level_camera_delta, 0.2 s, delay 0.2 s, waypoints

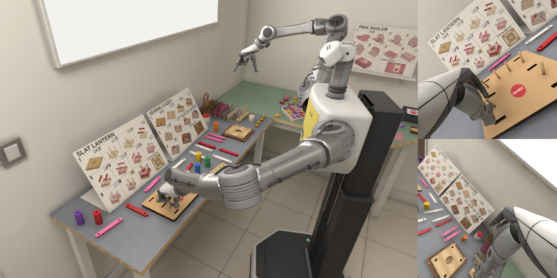R 219 503 1583, 0 100 0, -99 0 16, 73, tips 9 -10 133, 17 112 134, 6 47 80, -11 44 72. L -154 875 882, -9 99 5, 86 10 -51, 6, tips 17 -34 123, 18 -67 124, 7 -47 80, -11 -43 71. Base. Camera 1720, 1 52 85, 100 -2 0

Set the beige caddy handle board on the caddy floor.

R500500500500500500482t502512500i500486501m500499500 L495464481499500499499t500500499i500501500m500500500r500500500 B500500500
